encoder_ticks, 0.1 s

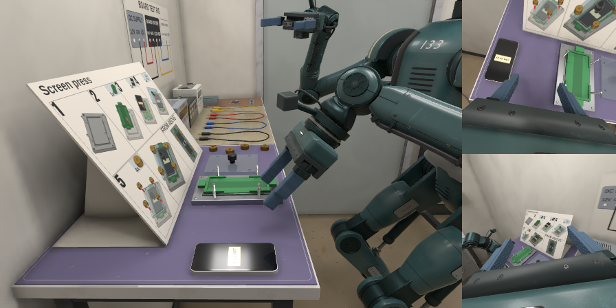R joints 57 34 -16 136 -126 75 22, 438 -96 343, 76 65 -7, 65 -75 13, 110. L joints 42 66 -35 122 -128 79 43, 501 316 67, 64 0 -77, -1 -100 -1, 78. Torso joints 278. Base. Camera 543 748 304, 5 -93 -37, -100 -4 -4
2701,2431,1861,3601,613,2898,2293,110,2524,2799,1655,3437,592,2943,2541,78,278,0,0,2048

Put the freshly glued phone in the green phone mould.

2701,2431,1861,3601,612,2899,2293,110,2476,2889,1697,3374,664,2832,2457,78,278,0,0,2048
